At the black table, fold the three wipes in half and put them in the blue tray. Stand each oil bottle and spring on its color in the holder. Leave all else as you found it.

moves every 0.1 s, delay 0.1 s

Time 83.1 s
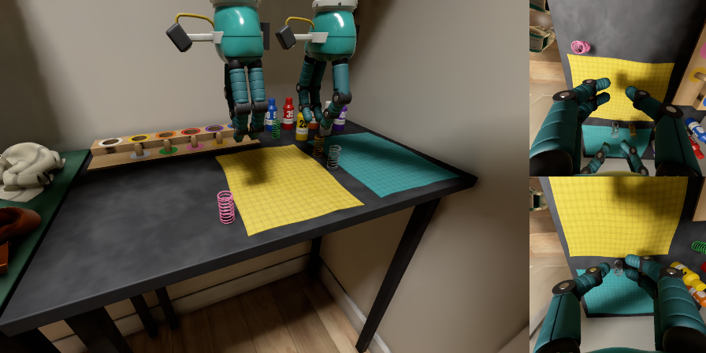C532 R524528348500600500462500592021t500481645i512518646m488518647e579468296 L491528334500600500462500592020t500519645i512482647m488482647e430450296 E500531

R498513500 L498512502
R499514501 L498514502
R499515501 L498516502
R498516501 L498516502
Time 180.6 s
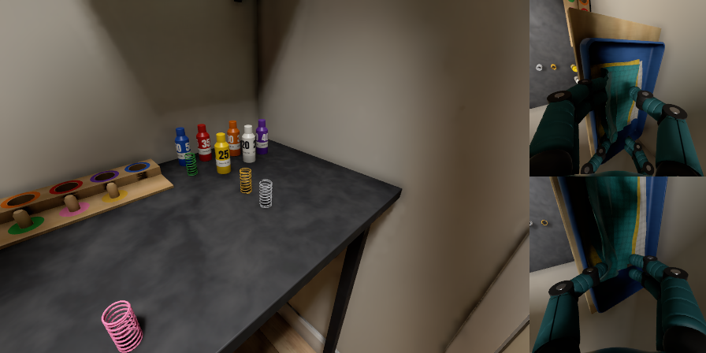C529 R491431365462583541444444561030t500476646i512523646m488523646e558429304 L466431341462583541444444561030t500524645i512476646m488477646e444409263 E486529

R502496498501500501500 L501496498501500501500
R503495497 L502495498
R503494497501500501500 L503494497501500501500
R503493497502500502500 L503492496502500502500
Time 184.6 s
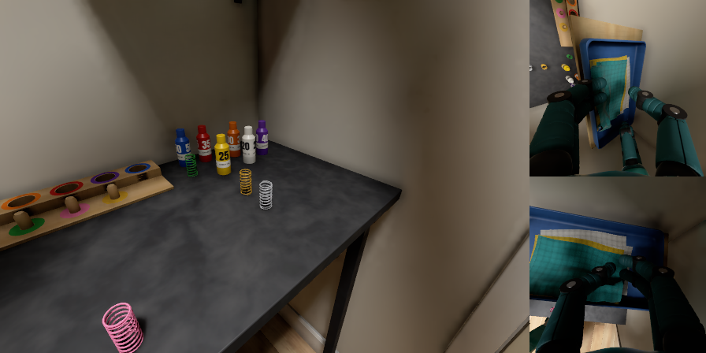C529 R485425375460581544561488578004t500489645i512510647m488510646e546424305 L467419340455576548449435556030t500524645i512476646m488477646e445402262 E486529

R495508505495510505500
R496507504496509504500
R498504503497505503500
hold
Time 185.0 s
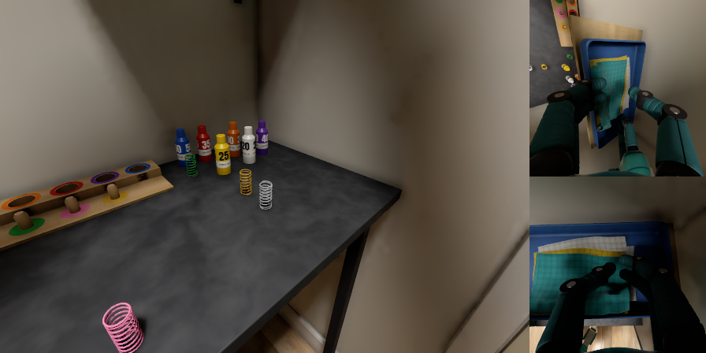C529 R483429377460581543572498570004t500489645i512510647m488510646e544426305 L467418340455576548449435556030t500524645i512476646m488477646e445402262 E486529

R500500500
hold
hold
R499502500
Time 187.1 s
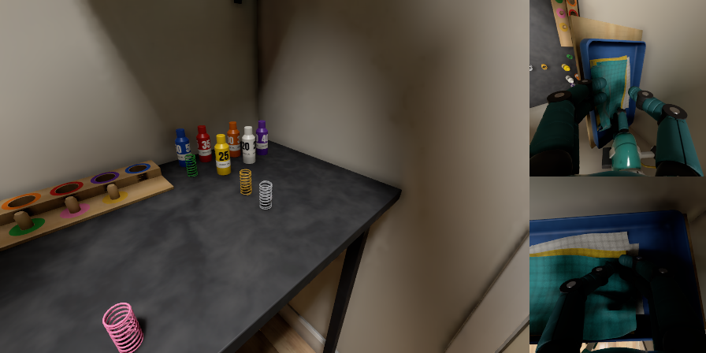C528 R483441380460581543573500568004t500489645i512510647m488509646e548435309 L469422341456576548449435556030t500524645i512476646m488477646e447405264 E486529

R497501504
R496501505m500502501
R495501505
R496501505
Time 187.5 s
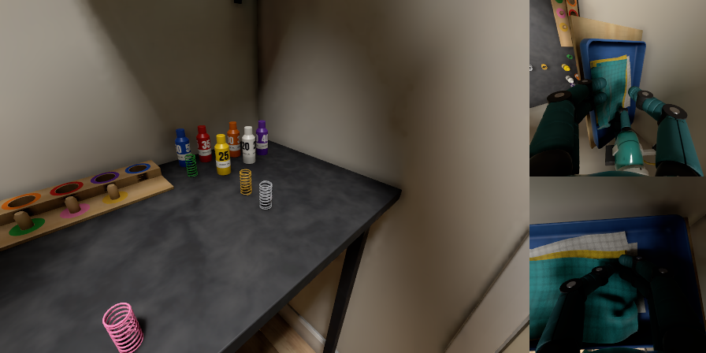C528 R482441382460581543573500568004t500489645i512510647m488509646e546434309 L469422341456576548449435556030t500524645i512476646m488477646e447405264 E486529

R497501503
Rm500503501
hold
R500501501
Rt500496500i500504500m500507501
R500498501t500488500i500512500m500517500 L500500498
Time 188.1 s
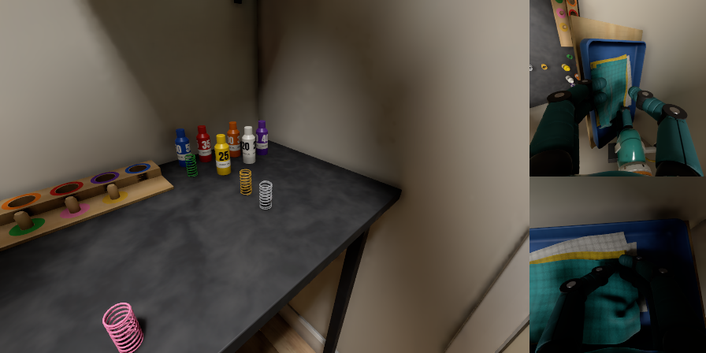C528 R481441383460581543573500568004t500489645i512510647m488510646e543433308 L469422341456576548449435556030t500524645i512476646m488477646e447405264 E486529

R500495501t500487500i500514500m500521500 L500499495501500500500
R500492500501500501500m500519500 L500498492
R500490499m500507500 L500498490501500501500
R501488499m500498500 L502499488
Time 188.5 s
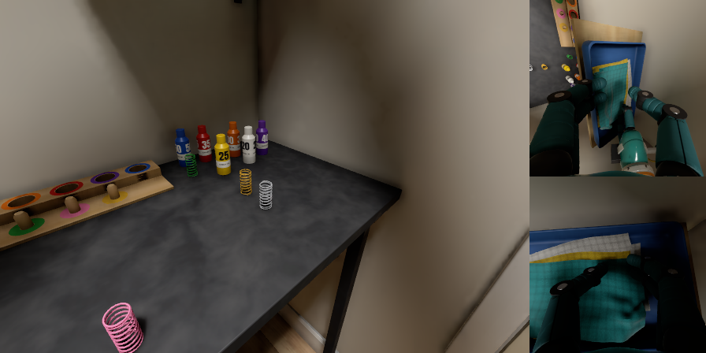C529 R478436381460581543573500568031t500477646i512522647m488528647e540429305 L467418338455575549449434555030t500524645i512476646m488477646e443401261 E486529

R501488499501500500500m500494500 L502499486501500501500
R501488498503498498500 L501499485
R501487496504495496500 L501499485501499501500
R502486493505493494500 L501499484
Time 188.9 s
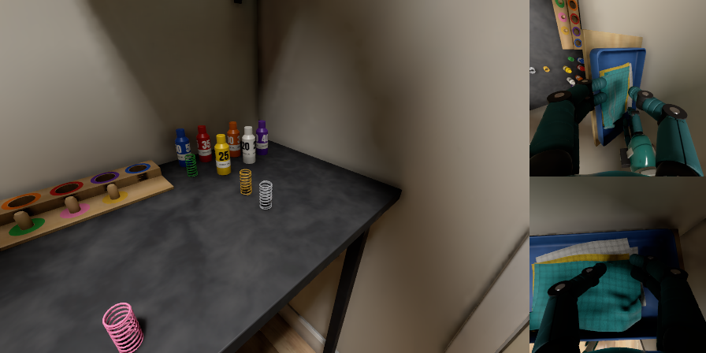C529 R479431381460580544572498569032t500475646i512524647m488525647e538425303 L468418332454574550450432554030t500524645i512476646m488477646e440399259 E486529

R504485491506492494500 L502500483501500501500
R505485488506491493500 L502500483502501502500
R505487486506491493500 L502500482502502502500
R506488485506492493500 L501501482501502501500
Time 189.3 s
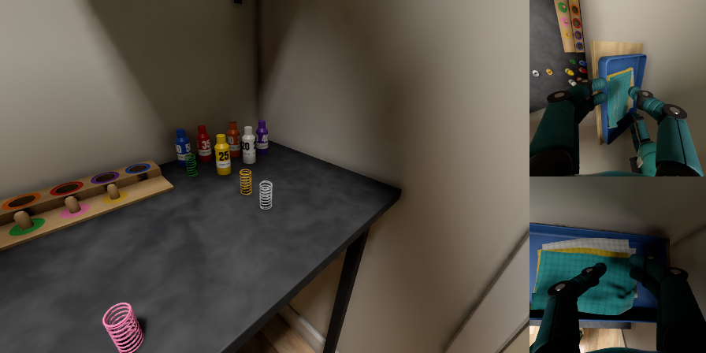C529 R480424377462580546563486576032t500475646i512524647m488524647e540422303 L468417325453571552452430552030t500524645i512476646m488477646e436397256 E486529

R506490484506492493500e516497502 L501502482501502501500
R505491484506491492500 L502502482502502501500
R505492483506490492500 L502502482502502502500
R505490482506490493500 L502500483
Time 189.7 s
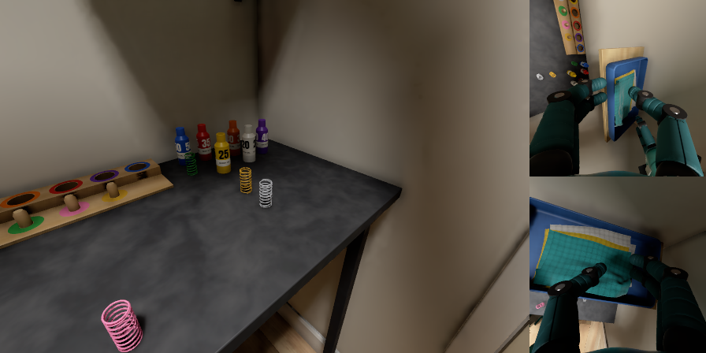C529 R486422369464579549552473581032t500475646i512524647m488524647e550423301 L472420315453569555455428552030t500524645i512476646m488477646e435397251 E486529

R505494482506491493500 L502502485501501501500e496494492
R504496483506492492500 L502503486501502501500
R504496482505492493500 L501503487501502501500
R504497483504492494500 L501503488501501501500
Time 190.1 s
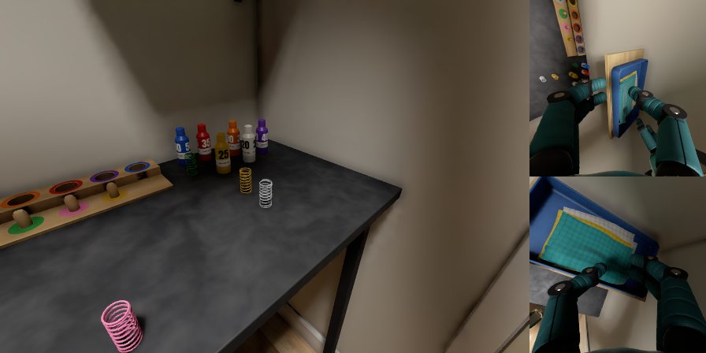C529 R488418361466578552537460584032t500475646i512524647m488524647e555423301 L473420308453567558458425551030t500524645i512476646m488477646e432395247 E486529

R503497484504493494500 L501502490501501501500
R504498485504494494500 L501502492501501501500
R503499487503495496500 L501502493
R501500493502497498500
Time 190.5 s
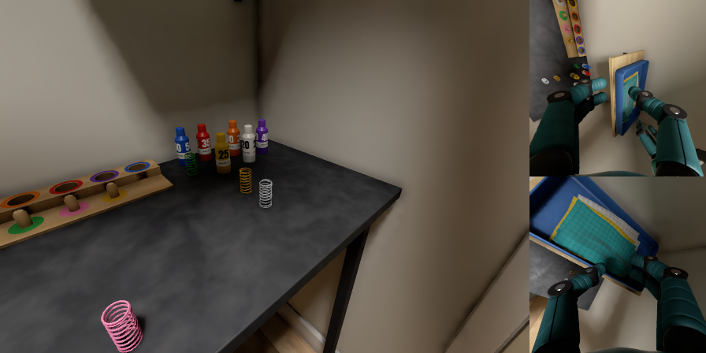C529 R489417354467578554523451584032t500475646i512524647m488524647e559423302 L474421303453565560460424551030t500524645i512476646m488477646e431394246 E486529

hold
hold
B500500501
B499502507
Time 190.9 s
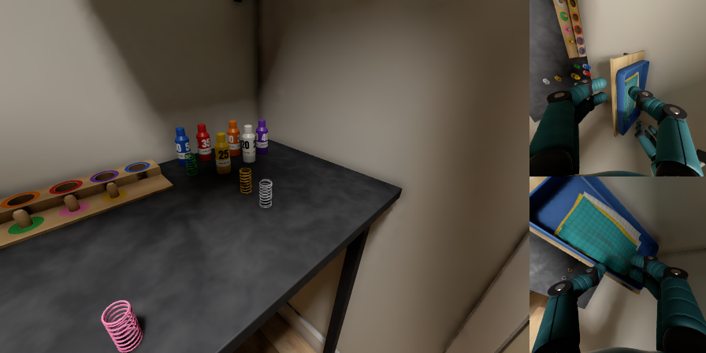C529 R490417351468577555518448584032t500475646i512524647m488524647e561423302 L474421302453564560460424551030t500524645i512476646m488477646e431394245 E486529

B496506520
R499500499 B494510535
B492514547
B490517558
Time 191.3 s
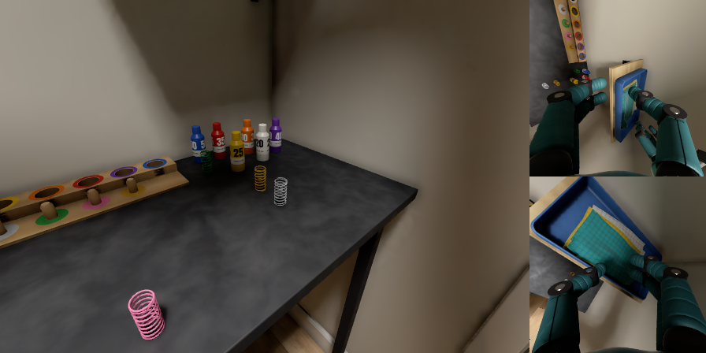C529 R483417354467577554518449584032t500475646i512524647m488524647e554424305 L468422305452564560460424551030t500524645i512476646m488477646e425394247 E486529

B488518566
B487519571
B487520573
B488520572
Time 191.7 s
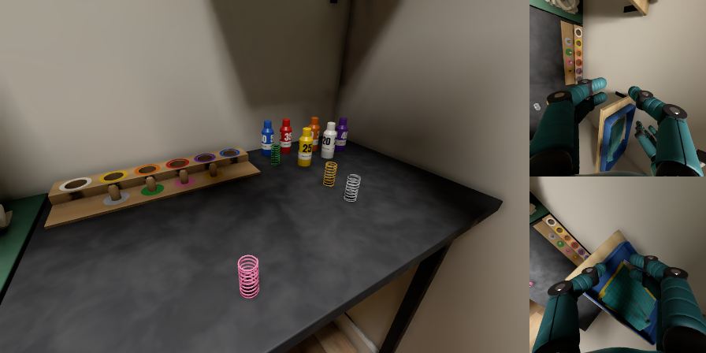C529 R484419353467577554517449584032t500475646i512524647m488524647e555426304 L468424304452565560459424550030t500524645i512476646m488477646e426397246 E486529

B488519568
B489517561
B491514551
B493511540
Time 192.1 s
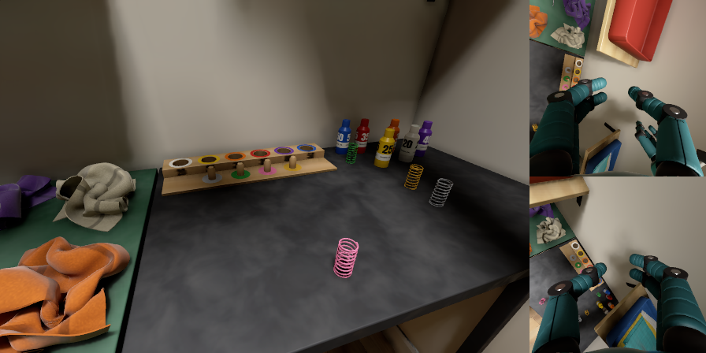C529 R481420350467577554516448584032t500475646i512524647m488524647e553427302 L466425300452565559459424550030t500524645i512476646m488477646e425398243 E486529

B496507526
B499504512
hold
hold
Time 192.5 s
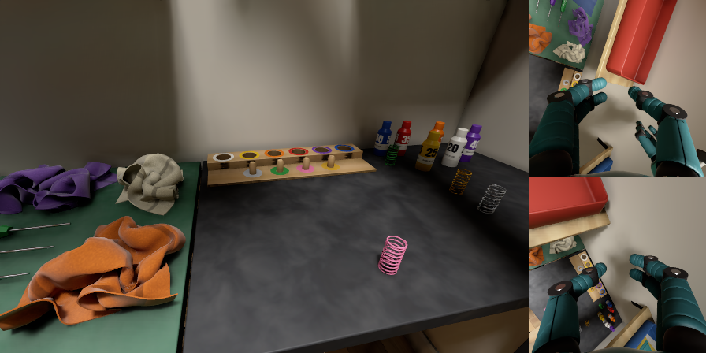C528 R489418355468577555519448583032t500475646i512524647m488524647e559425306 L473423306454564561461424551030t500524645i512476646m488477646e429396250 E486529

hold
hold
hold
hold
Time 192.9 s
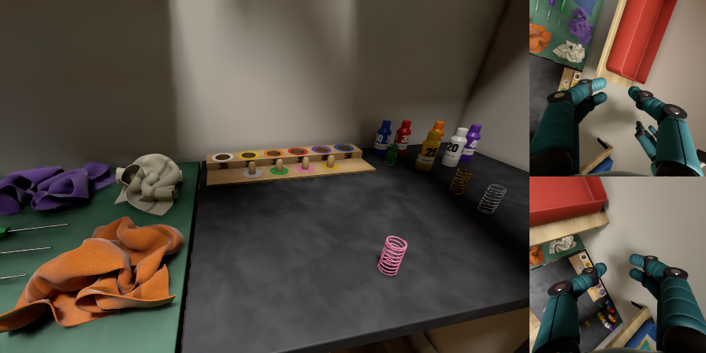C528 R489418355468577555519448584032t500475646i512524647m488524647e559425306 L473423306454564561461424551030t500524645i512476646m488477646e429396250 E486529

hold
hold
R501507494500497498500 L499503499
R502515489500494497500 L498506498499501499500
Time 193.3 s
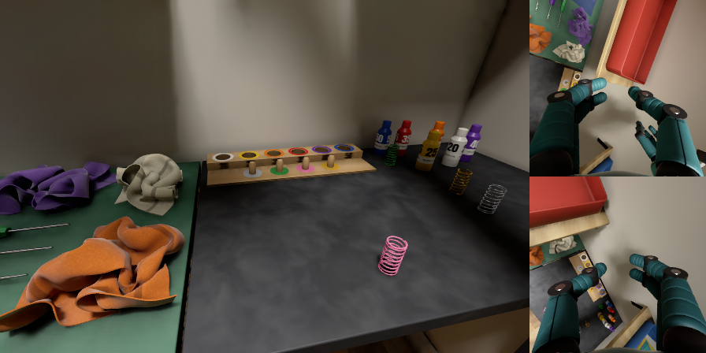C528 R489419355468577555518448584032t500475646i512524647m488524647e559425306 L473423306453564561461424551030t500524645i512476646m488477646e429396250 E486529

R504519487501493496500 L497508498498502499500
R504520486501493496500 L497508497498502499500
R504520486500493495500 L497510496498502499500
R504521486500492495500 L496511496497503499500
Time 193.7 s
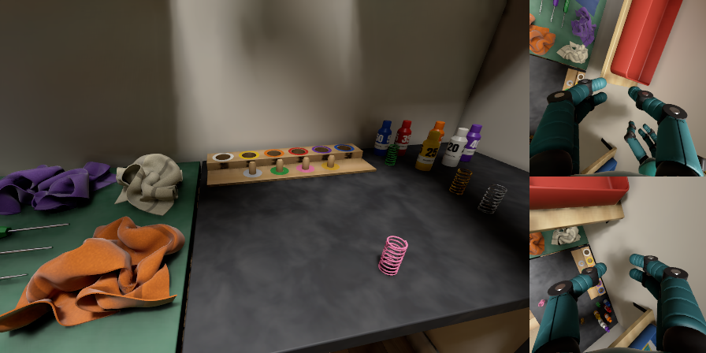C528 R491427349467578553506446584032t500475646i512524647m488524647e565430308 L472427305456566560461425554030t500524645i512476646m488477646e427397250 E486529

R504522486500492495500 L496513497497503499500
R505523486500492495500e518507500 L496514497497503498500
R506523487500491495500e520503498 L495515496497503498500
R506524487500491495500e517506499 L495515495497504498500
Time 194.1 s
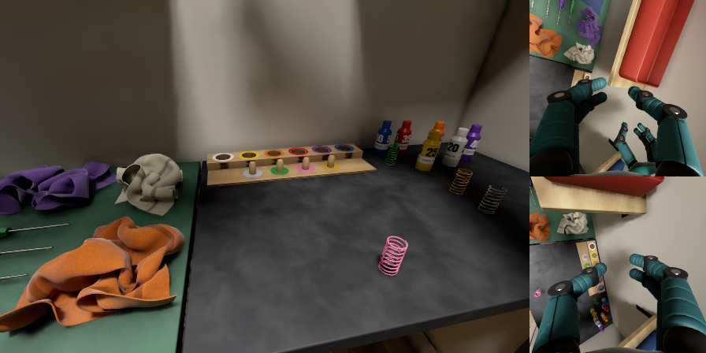C528 R493437343467580549492446584032t500475646i512524647m488524647e571434309 L470433304460570559462429559030t500524645i512476646m488477646e422399251 E486529

R505526488500491494500e512510501 L494516495496504498500
R505526489501491494500e513512501 L493517496496504498500
R506527490501491494500 L493518496496504498500
R506527490500491494500 L494519496496504498500
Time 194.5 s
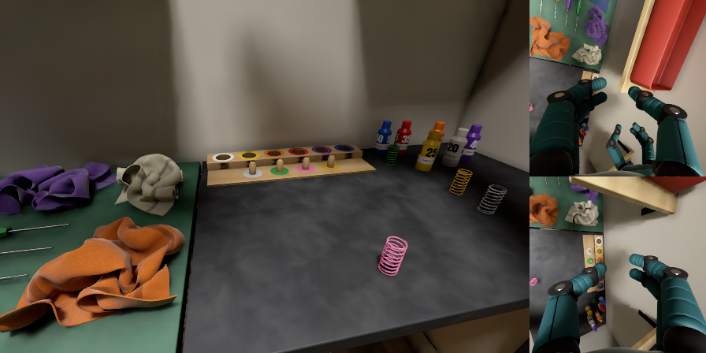C528 R495448338467583546476446581032t500475646i512524647m488524647e578438309 L468440302466574558464433565030t500524645i512476646m488477646e416402251 E486529

R506526492500490494500 L494519496496504498500
R506528494500490494500 L493520496496504498500
R505530495500490494500 L492520497496505498500
R506531496501490494500 L492521497495505498500
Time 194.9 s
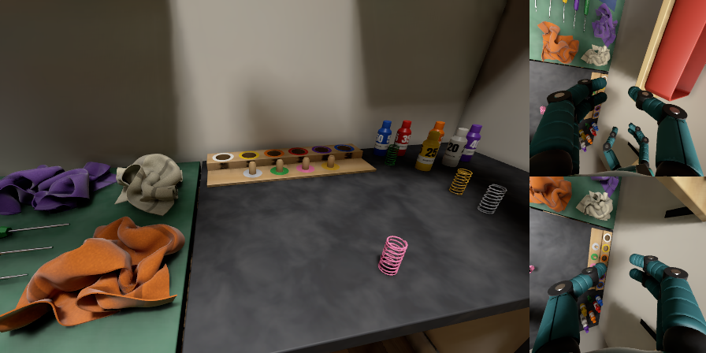C528 R498460334468585541460448576032t500475646i512524647m488524647e582444309 L465449300472578556466438571030t500524645i512476646m488477646e410406251 E486529

R507532496501490494500 L492522497495505497500
R508534496500490494500 L492521498496505497500
R509535496500490494500 L491522498496504498500e485511497
R509535497501490494500 L491523498496503498500e487510497
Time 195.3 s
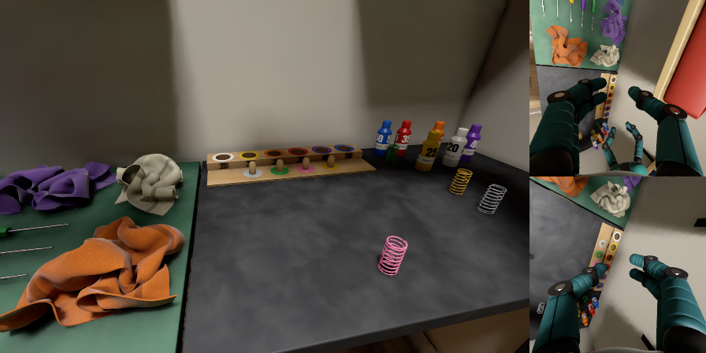C528 R500473333470587538446451569032t500475646i512524647m488524647e587451309 L462457299478582553469443576030t500524645i512476646m488477646e402412251 E486529

R510536498501490494500 L492523499496503499500
R510535498501490494500 L492522499497503499500
R511534498501489494500 L491523499497502499500
R512533499500489494500 L491522499497502499500
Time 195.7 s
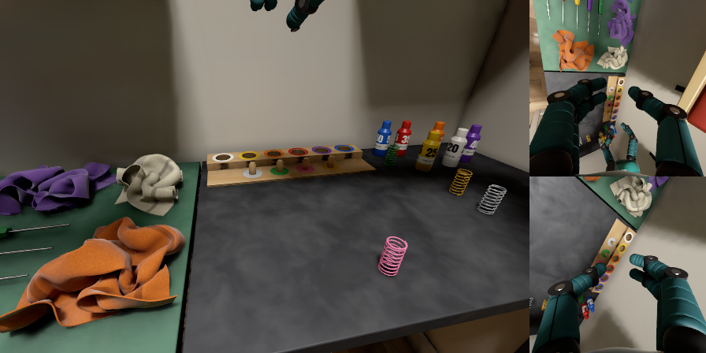C528 R505491331472590535430456557032t500475646i512524647m488524647e593458307 L458469298483586549472448581030t500524645i512476646m488477646e397417250 E486529

R513531500500490494500 L491522500497502499500
R514529500501490494500 L491522500497502500500
R514527501501490493500 L491522500497502499500
R515525502501490493500 L492522500498502499500
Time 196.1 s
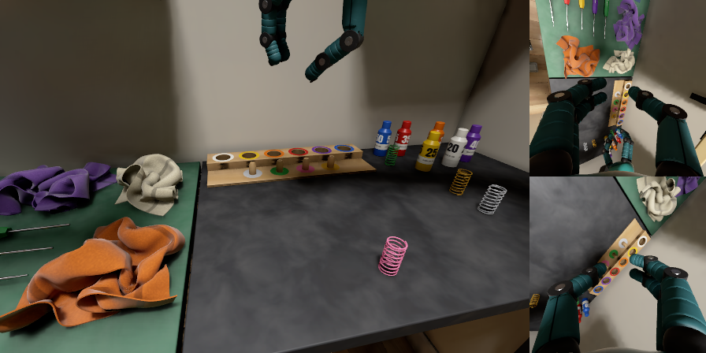C528 R511504331476592532418463544032t500475646i512524647m488524647e598464305 L454479298485588545474452584030t500524645i512476646m488477646e392423250 E486529

R515521503501490494500 L492522501498502499500e492509497
R517519505501489494500 L491521501497502499500
R521518510501489493500 L491520501497502499500
R523516514501489493500 L492520501498502500500
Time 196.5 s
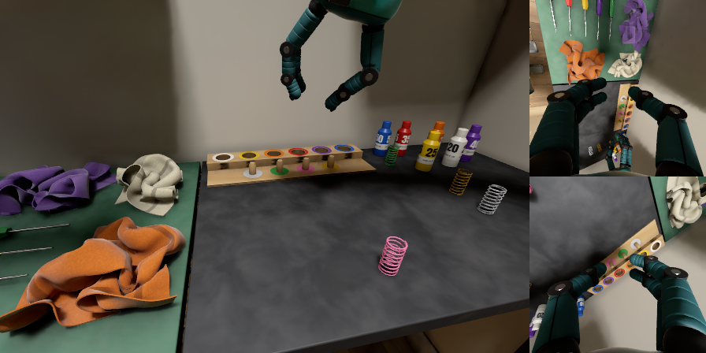C528 R519513333480593530409471530032t500475646i512524647m488524647e603466302 L450488298488590542476456587030t500524645i512476646m488477646e388428249 E486529

R526515517501489493500 L492520502498502500500
R528514520501490494500 L492519502498502499500
R530513523501490494500 L493519502497502499500
R530511524501489494500 L493518502
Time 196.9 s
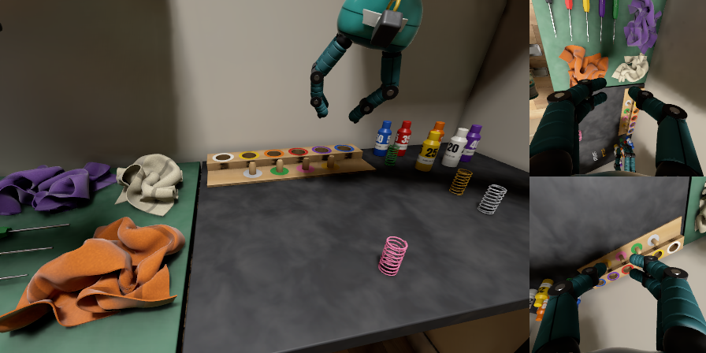C528 R531520341485595528403480514032t500475646i512524647m488524647e609467298 L447497298490591540478459589030t500524645i512476646m488477646e385433248 E486529

R530510525501490494500 L493516502498501499500
R529508525501490494500 L493515502498502499500
R527507525501491494500 L493515502498502500500
R526506526501493495500 L494514502
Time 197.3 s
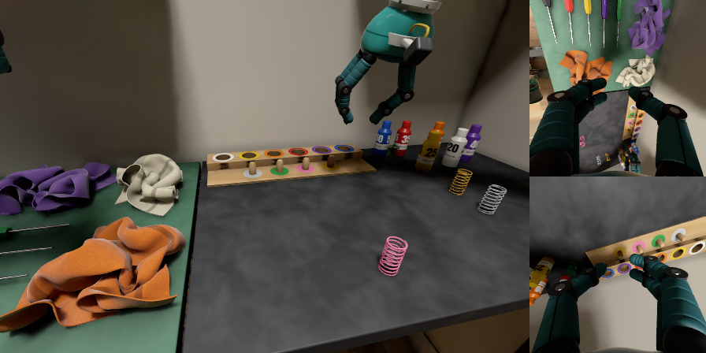C528 R544524352489596527401489499032t500475646i512524647m488524647e613466295 L444504299492593537480462590030t500524645i512476646m488477646e382437247 E486529

R526506528501494496500 L494513502499501499500e497504497
R526505530501494496500 L495512502498501499500
R525504532501494496500 L495510502
R524503533501494496500 L496509502499501500500
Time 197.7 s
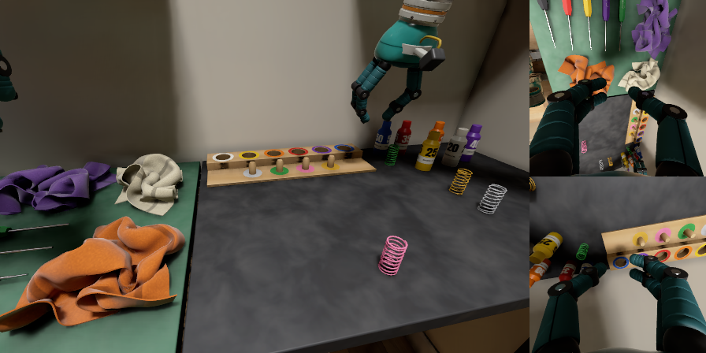C528 R555526365492596527401495489032t500475646i512524647m488524647e613467295 L441510300493594535481465592030t500524645i512476646m488477646e381439247 E486529

R522503533501494497500 L496508502
R521502530501495497500 L497507502499501500500
R513501518
hold
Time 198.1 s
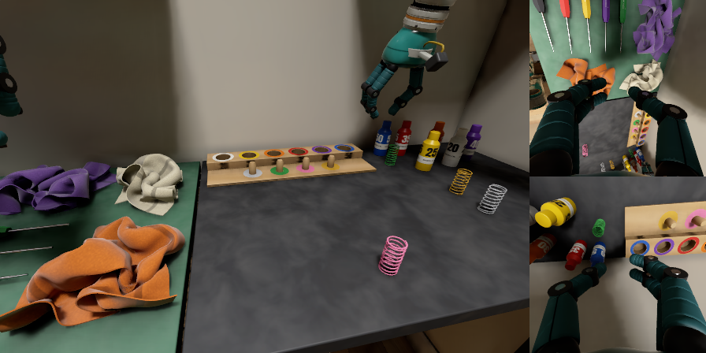C528 R565528378494596527402499481032t500475646i512524647m488524647e609469298 L440513301493594533482466592030t500524645i512476646m488477646e380441247 E486529

hold
hold
R502501503500498500500t500502500i500497500m500497500
R505503505500497500500t500504499i500496499m500497499 L500500500
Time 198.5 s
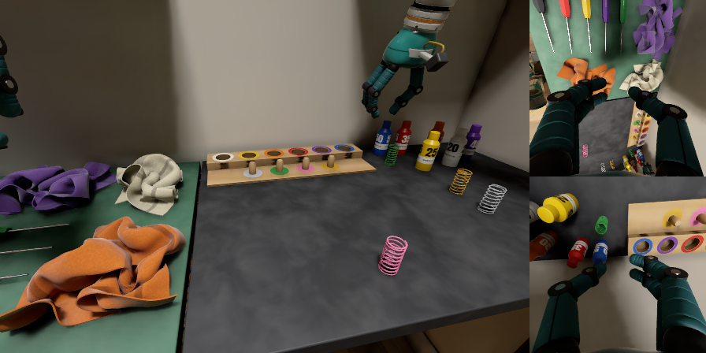C528 R565528378494596527402500481032t500475646i512524647m488524647e608469299 L440513301493594534483466592030t500524645i512476646m488477646e380442247 E486529

R507504507500495500500t500502500i500498500m500498500
R509505508500494500500t500504499i500496499m500497500
R510505509500493500500t500499500i500499500m500500501
R510506509500493500500i500501500
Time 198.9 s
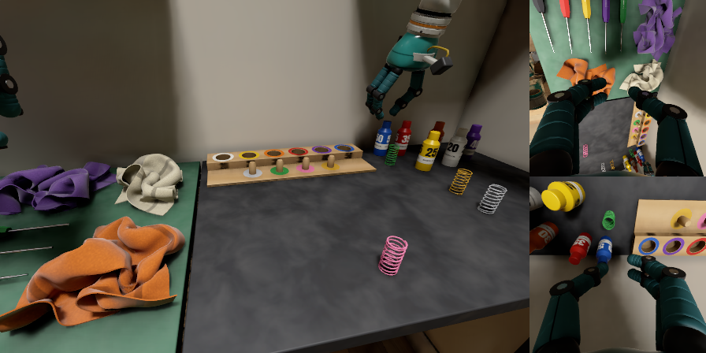C528 R569530382492596526404500473025t500479645i512521646m488521646e607470299 L440513301493594534483466592030t500524645i512476646m488477646e380442247 E486529

R510506509500493500500i500501500
R510506509501494500500
R508504507501495500500
R506503505500496499500
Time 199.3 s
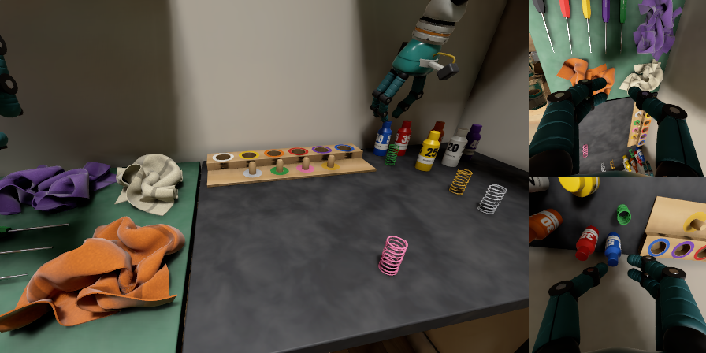C528 R573532385489596526407500464027t500477645i512521646m488522647e606472300 L440513301493594534483466592030t500524645i512476646m488477646e380442247 E486529

hold
R500501501
hold
R500500500
hold
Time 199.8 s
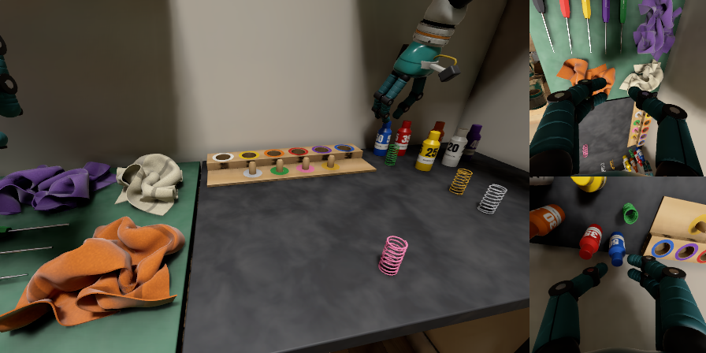C528 R574533386490596525408500461027t500477645i512521646m488522647e605473301 L440513301493594534483466592030t500524645i512476646m488477646e380442247 E486529

R500502500
R501504501e500498500
R501507501
R501508501
R501508501
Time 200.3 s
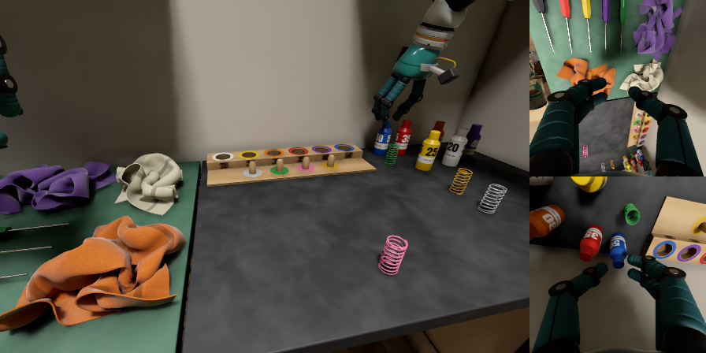C528 R574534387490596525408500461027t500477645i512521646m488522647e605472301 L440513301493594534483466592030t500524645i512476646m488477646e380442247 E486529

R501506501
hold
hold
hold
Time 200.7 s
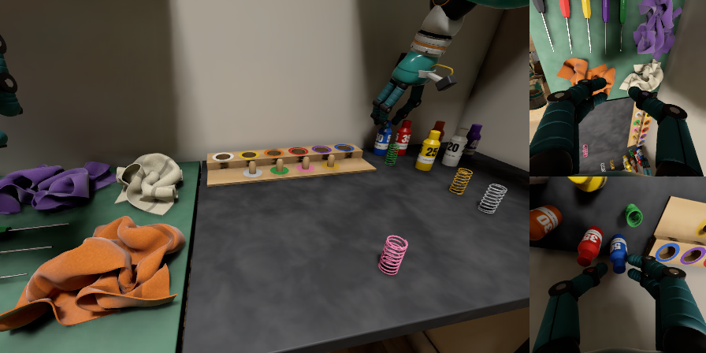C528 R574537387490596525408500461027t500477645i512521646m488522647e604474301 L440513301493594534483466592030t500524645i512476646m488477646e380442247 E486529

Rt500504500i500495500m500494499
hold
hold
Rt500504500i500495500m500495500
Rt500504500i500495500
